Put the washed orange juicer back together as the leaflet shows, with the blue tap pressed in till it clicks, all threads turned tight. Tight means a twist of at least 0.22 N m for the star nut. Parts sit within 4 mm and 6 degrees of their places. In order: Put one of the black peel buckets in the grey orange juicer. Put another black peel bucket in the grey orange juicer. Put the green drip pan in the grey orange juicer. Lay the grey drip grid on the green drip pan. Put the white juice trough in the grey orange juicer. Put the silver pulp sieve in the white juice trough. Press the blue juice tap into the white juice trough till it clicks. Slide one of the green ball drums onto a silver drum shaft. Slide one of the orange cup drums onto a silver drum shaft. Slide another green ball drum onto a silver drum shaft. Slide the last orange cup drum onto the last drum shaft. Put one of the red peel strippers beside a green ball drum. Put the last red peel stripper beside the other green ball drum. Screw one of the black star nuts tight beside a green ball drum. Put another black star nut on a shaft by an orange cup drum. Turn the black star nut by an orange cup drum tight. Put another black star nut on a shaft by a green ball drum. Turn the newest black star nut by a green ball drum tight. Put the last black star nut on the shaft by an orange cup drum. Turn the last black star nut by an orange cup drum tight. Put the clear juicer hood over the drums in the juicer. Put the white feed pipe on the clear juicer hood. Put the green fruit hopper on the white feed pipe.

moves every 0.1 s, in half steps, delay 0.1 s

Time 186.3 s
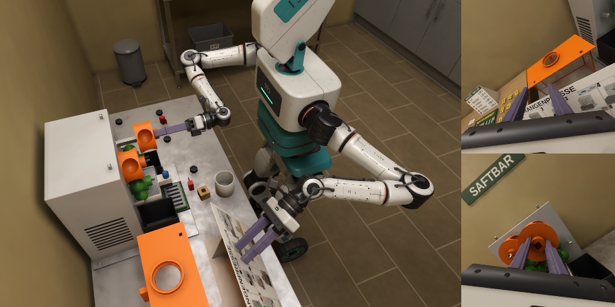C549 R432707458407500464475570566038e461688546 L510712346430550449476550583052e633686383

R500498500
hold
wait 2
R481498493
R461498485
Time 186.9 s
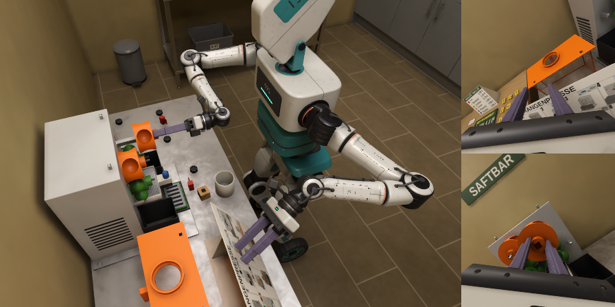C549 R432707458407500464474570566038e461688547 L510712346430550449476550583052e633686383

R449498481e499494502
R451498482499500502500e500490496
R457498484
R464498487
